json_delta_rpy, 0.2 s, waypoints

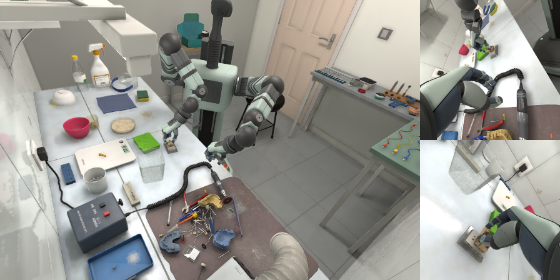R 426 -113 54, 0 -1 -100, 57 -82 1, 9, tips 13 25 105, 13 55 105, 5 38 52, -8 36 47. L 554 114 114, 0 -1 -100, 35 94 -1, 24, tips 12 -21 105, 20 -58 105, 5 -58 105, -8 -34 55. Base. Camera 1197 128 728, -78 -6 -62, -16 98 11

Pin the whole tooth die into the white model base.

{"right": {"position": {"x": -5.8, "y": 8.1, "z": -9.5}, "rotation": {"roll": 0.2, "pitch": 0.1, "yaw": 0.1}, "grip": 0.00, "thumb": {"thumb_x": 0.9, "thumb_y": 9.7, "thumb_z": -2.5}, "index": {"index_x": 1.8, "index_y": -8.9, "index_z": -2.1}, "middle": {"middle_x": 0.0, "middle_y": -0.5, "middle_z": 0.4}, "ring": {"ring_x": 0.0, "ring_y": 0.0, "ring_z": -0.1}}, "left": {"position": {"x": 0.0, "y": -0.2, "z": 0.0}, "rotation": {"roll": 0.1, "pitch": 0.0, "yaw": 0.0}, "thumb": {"thumb_x": -0.1, "thumb_y": -0.1, "thumb_z": 0.0}, "index": {"index_x": 0.0, "index_y": -0.8, "index_z": 0.0}, "middle": {"middle_x": 0.0, "middle_y": 0.2, "middle_z": 0.0}, "ring": {"ring_x": 0.0, "ring_y": 0.0, "ring_z": -0.2}}, "base": {"forward": 0.1, "left": 0.0, "turn_left": 0.0}}
